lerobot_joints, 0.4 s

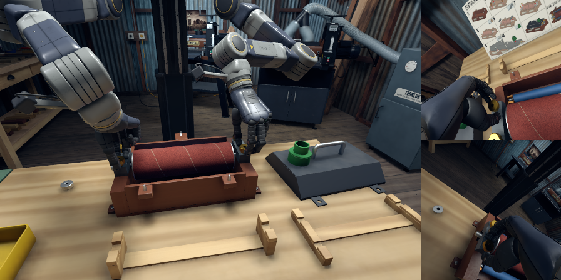R joints 17 81 -103 47 113 -105 -146, 486 -153 116, 1 1 -100, -100 6 -1, 28, tips 15 25 124, 24 68 125, 6 69 125, -10 40 65, -21 39 59. L joints 44 55 -92 107 20 -90 78, 485 146 119, 0 -2 -100, -95 -31 1, 27, tips 16 -26 125, 24 -68 125, 6 -68 125, -10 -40 66, -21 -39 59. Torso joints 676. Base. Camera 936 -27 397, -86 16 -48, 19 98 0
{"right_j1.pos": 16.9, "right_j2.pos": 81.1, "right_j3.pos": -102.5, "right_j4.pos": 47.3, "right_j5.pos": 112.9, "right_j6.pos": -104.9, "right_j7.pos": -145.6, "right_grip.pos": 29, "right_thumb_x.pos": 14.8, "right_thumb_y.pos": 25.2, "right_thumb_z.pos": 123.8, "right_index_x.pos": 23.7, "right_index_y.pos": 67.8, "right_index_z.pos": 125.3, "right_middle_x.pos": 6.5, "right_middle_y.pos": 68.6, "right_middle_z.pos": 125.5, "right_ring_x.pos": -9.9, "right_ring_y.pos": 40.4, "right_ring_z.pos": 65.5, "right_little_x.pos": -21.3, "right_little_y.pos": 38.8, "right_little_z.pos": 58.9, "left_j1.pos": 43.9, "left_j2.pos": 54.9, "left_j3.pos": -92.2, "left_j4.pos": 107.3, "left_j5.pos": 19.7, "left_j6.pos": -89.8, "left_j7.pos": 77.7, "left_grip.pos": 28, "left_thumb_x.pos": 15.6, "left_thumb_y.pos": -25.9, "left_thumb_z.pos": 124.6, "left_index_x.pos": 23.6, "left_index_y.pos": -67.9, "left_index_z.pos": 125.5, "left_middle_x.pos": 6.1, "left_middle_y.pos": -68.1, "left_middle_z.pos": 125.5, "left_ring_x.pos": -9.5, "left_ring_y.pos": -40.3, "left_ring_z.pos": 65.8, "left_little_x.pos": -20.9, "left_little_y.pos": -38.6, "left_little_z.pos": 59.2, "t1.pos": 676.1, "forward.pos": 0.0, "left.pos": 0.0, "turn_left.pos": 0.0}

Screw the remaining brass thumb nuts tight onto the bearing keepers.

{"right_j1.pos": 11.6, "right_j2.pos": 82.8, "right_j3.pos": -106.4, "right_j4.pos": 49.5, "right_j5.pos": 104.7, "right_j6.pos": -108.2, "right_j7.pos": -164.7, "right_grip.pos": 20, "right_thumb_x.pos": 14.8, "right_thumb_y.pos": 28.2, "right_thumb_z.pos": 124.8, "right_index_x.pos": 23.9, "right_index_y.pos": 62.8, "right_index_z.pos": 125.3, "right_middle_x.pos": 6.4, "right_middle_y.pos": 63.7, "right_middle_z.pos": 125.5, "right_ring_x.pos": -9.9, "right_ring_y.pos": 40.4, "right_ring_z.pos": 66.0, "right_little_x.pos": -21.3, "right_little_y.pos": 38.8, "right_little_z.pos": 59.9, "left_j1.pos": 30.1, "left_j2.pos": 52.1, "left_j3.pos": -83.5, "left_j4.pos": 99.2, "left_j5.pos": 15.8, "left_j6.pos": -109.2, "left_j7.pos": 98.6, "left_grip.pos": 6, "left_thumb_x.pos": 14.6, "left_thumb_y.pos": -31.9, "left_thumb_z.pos": 124.6, "left_index_x.pos": 23.6, "left_index_y.pos": -62.0, "left_index_z.pos": 125.5, "left_middle_x.pos": 6.0, "left_middle_y.pos": -63.1, "left_middle_z.pos": 125.5, "left_ring_x.pos": -9.5, "left_ring_y.pos": -40.4, "left_ring_z.pos": 66.0, "left_little_x.pos": -21.1, "left_little_y.pos": -38.8, "left_little_z.pos": 58.8, "t1.pos": 676.1, "forward.pos": 0.0, "left.pos": 0.0, "turn_left.pos": 0.0}
